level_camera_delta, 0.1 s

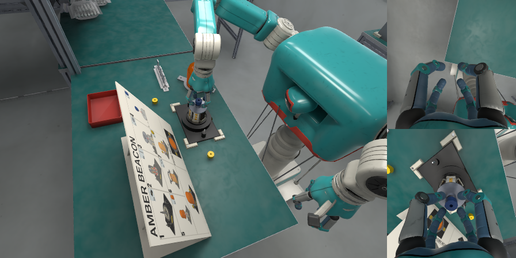R 58 523 512, 0 100 1, 54 1 -84, 35, tips 0 -24 123, 24 0 123, 0 24 123, -24 0 123. L 309 466 126, 1 100 0, -98 1 18, 36, tips 0 25 123, 25 0 123, 0 -25 123, -25 0 123. Camera 1398, 6 81 59, 100 -7 0

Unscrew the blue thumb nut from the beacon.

R500499500500520500499t500500500i500500500m500500500r500500500 L500500500500500500499i500500500m500500500r500500500
